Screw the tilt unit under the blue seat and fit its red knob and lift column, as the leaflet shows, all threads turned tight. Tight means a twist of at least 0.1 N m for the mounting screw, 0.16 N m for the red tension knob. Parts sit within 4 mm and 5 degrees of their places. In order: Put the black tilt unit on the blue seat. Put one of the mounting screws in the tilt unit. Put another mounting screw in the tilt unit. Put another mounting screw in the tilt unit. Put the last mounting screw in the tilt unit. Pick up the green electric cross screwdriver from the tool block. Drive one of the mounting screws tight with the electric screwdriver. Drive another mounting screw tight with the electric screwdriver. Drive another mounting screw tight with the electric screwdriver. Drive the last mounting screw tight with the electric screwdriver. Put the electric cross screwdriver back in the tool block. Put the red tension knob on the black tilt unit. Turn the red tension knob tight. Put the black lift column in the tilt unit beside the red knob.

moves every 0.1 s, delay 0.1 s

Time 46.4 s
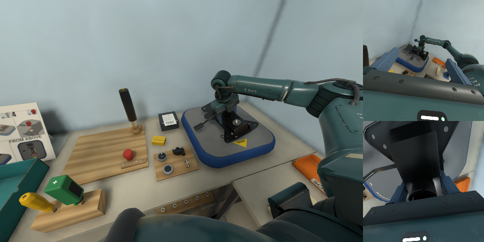C539 R559594372535593512588463529068e597539316 L423511293582507557558484420110e374571223 E479539

R508521529496501516500e495514503
R507521527496501518500e494514504
R507518522496501516500e491512506
R504513518497501513500e490510505
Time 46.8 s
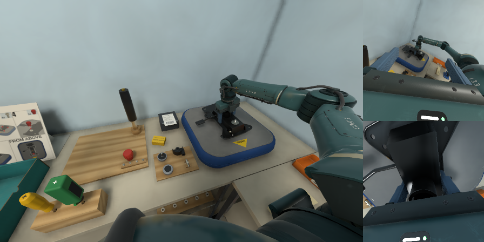C539 R563607385513599505594486530068e595545317 L423511293582507557558484420110e374571223 E479539

R502507513499500509500e492505504
R501502508500500505500e493503505
Re497501503
hold
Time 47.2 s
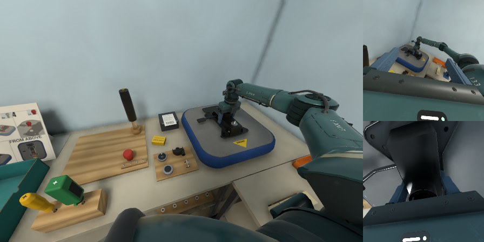C539 R565614391499600502595500530068e590549320 L423511293582507557558484420110e374571223 E479539

R499492499
hold
hold
hold
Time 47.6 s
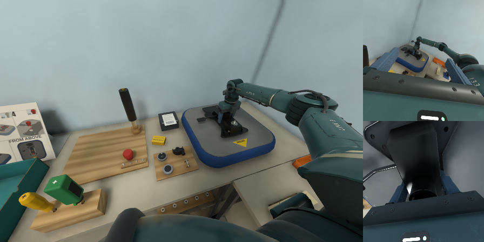C539 R565613391499600502595500530068e591549319 L423510293582507557557484420110e374571223 E479539

hold
R499492499
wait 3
R498493500
R498494502500501501500
R498496502
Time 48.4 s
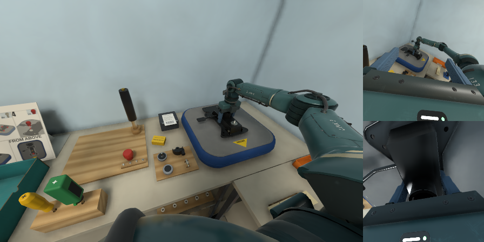C539 R565613391499600502595500530068e590549320 L423510293582507557557484420110e374571223 E479539

R499497500
R499497499
R499497499
R499497499
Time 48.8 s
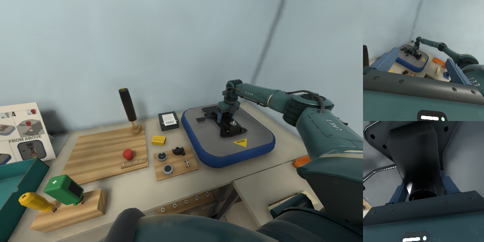C539 R564614392498600502596501529068e589549320 L423510293582507557557484420110e374571223 E479539

R500497499
R500496499
R500496499
R499496499
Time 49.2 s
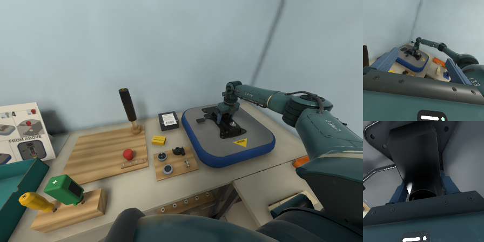C539 R564616392498600502596501529068e589550320 L423510293582507557557484420110e374571224 E479539

hold
hold
R500494499500501501500
R501492500
R502491501
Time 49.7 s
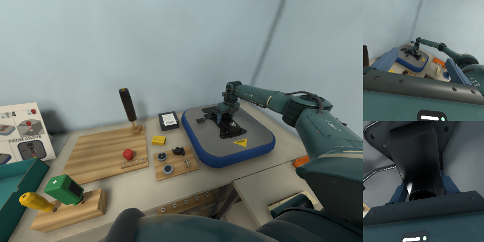C539 R565616392498600502596501529068e589550320 L423510293582507557557484420110e374571223 E479539

R502492502500501500500
R501494502
R500496500
R500497499
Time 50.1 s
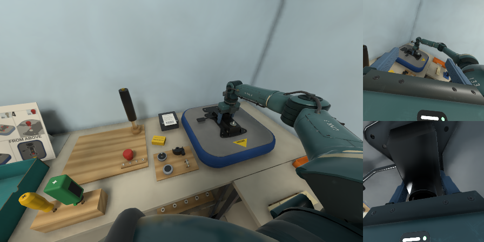C539 R565616393498600502596501528068e588550321 L423510293582507557557484420110e374571224 E479539

R500498498
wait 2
R500496499
R500494499
R500493499
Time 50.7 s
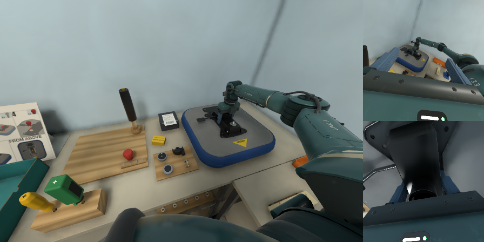C539 R565616394498600502596501528068e588550321 L423510293582507557557484420110e374571224 E479539

hold
R500494499
R500496499
R500497499
R500498499
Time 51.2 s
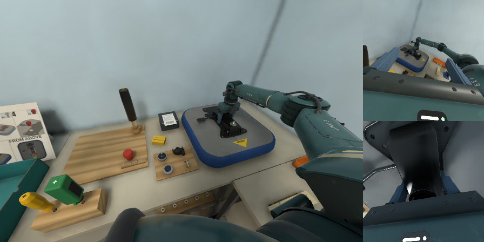C539 R566616394498600502596501528068e588550321 L423510293582507557557484420110e374571224 E479539

hold
hold
R500494499
hold
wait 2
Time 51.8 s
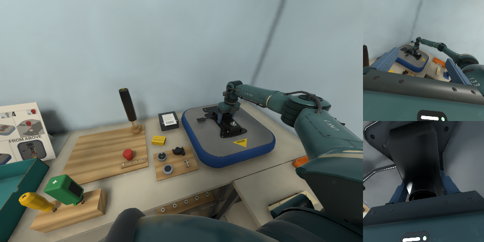C539 R566616393498600502596501528068e589550321 L423510293582507557557484420110e374571224 E479539

hold
hold
hold
R500493499
R500499499500500500518
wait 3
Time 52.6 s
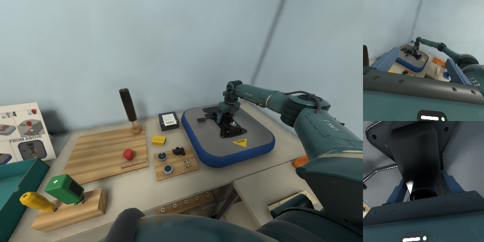C539 R566615394498600502596501528082e588550321 L423510293582507557557484420110e374571224 E479539

hold
R500501499
hold
hold
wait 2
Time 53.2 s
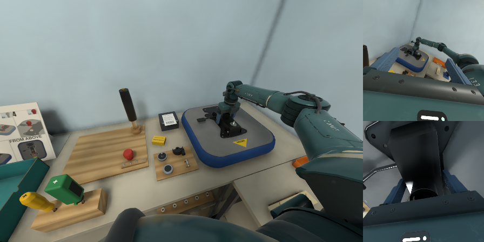C539 R566616394498600502596501528086e588550321 L423510293582507557557484420110e374571224 E479539

hold
R501501500
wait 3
R500496501
R500490501
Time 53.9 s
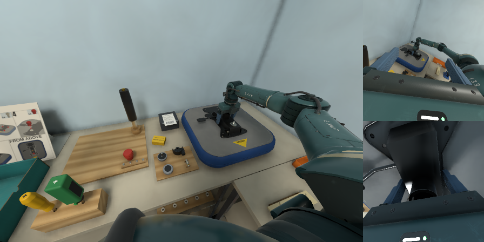C539 R566616394498600502596501528086e589550321 L423510293582507557557484420110e374571224 E479539

R499477500
R499465500
R495460498
R490462495501499501500
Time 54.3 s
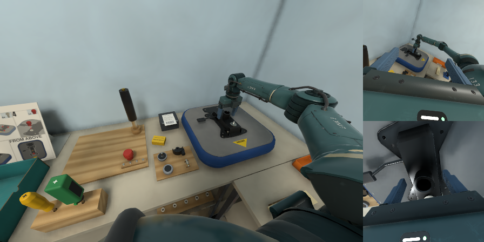C539 R566604394498600502596501528086e590547321 L423510293582507557557484420110e374571224 E479539

R479468488504498502500
R467476481506497502500
R458486477507496502500
R453495475507496503460
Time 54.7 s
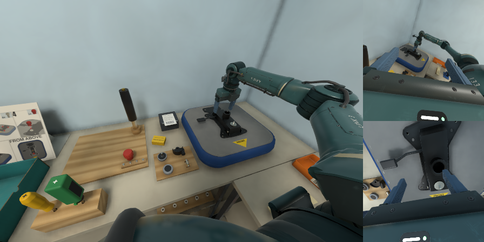C539 R554592387496599509595501532086e595542318 L423510293582507557557484420110e374571224 E479539

R450505474507496503460
R450512474507497503460
R450516474507496503460e494504504
R450518475507496503460e489505507
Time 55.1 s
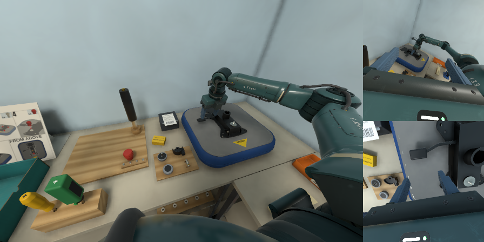C539 R533594376492598520593500537062e596543317 L423510293582507557557484420110e374571224 E479539

R449520474507496503462e485507509
R449520474507496504500
R449518474507496504500
R450518473506497503500
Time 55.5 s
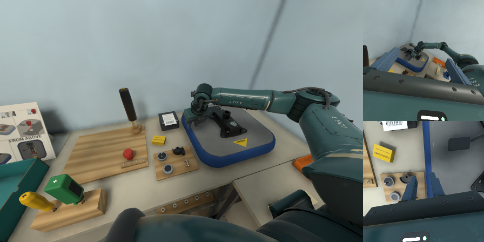C539 R511602365486594530591500542026e590546321 L423510293582507557557484420110e374570224 E479539

R450518474506497503500
R449519474507496504500
R450519475507496504500
R452519475507496504500e461515507
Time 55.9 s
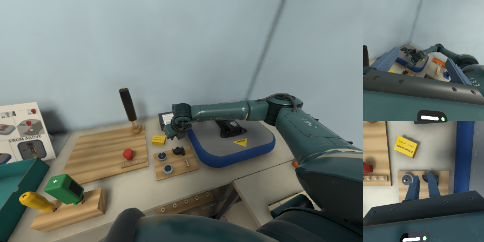C539 R488611353479590538588500547019e576552326 L423510293582507557557484420110e374571224 E479539

R452520475506496504500e459517504
R452520475506496504500e457519501
R453519475506497504500e456519498
R456518476506497503500
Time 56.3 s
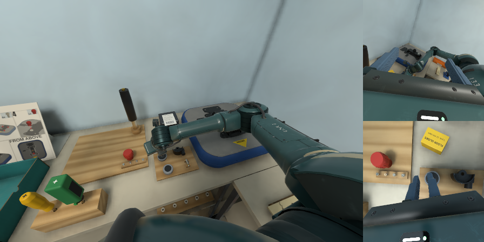C539 R467620342472585545586500552019e558560328 L423510293582507557558484420110e374571224 E479539

R467513482505497503500
R479508489503498502500
R490503495
hold
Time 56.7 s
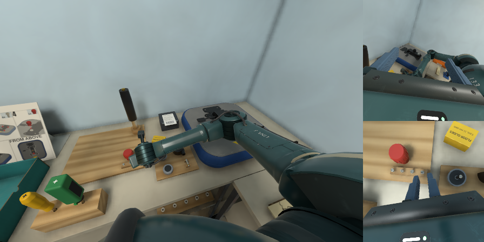C539 R454625335468581549584500555019e544567326 L423510293582507557557484420110e374571224 E479539

hold
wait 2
R499502502
R498504504
R496507506
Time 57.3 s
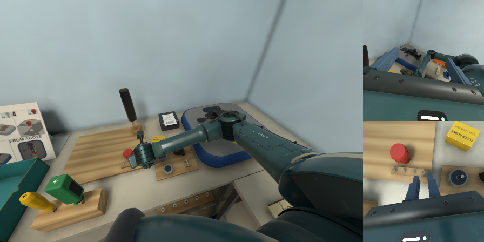C539 R454625336468581549584500554019e543567326 L423510293582507557557484420110e374571224 E479539

R494510508
R493512510
R494512510501500501500
R496511507
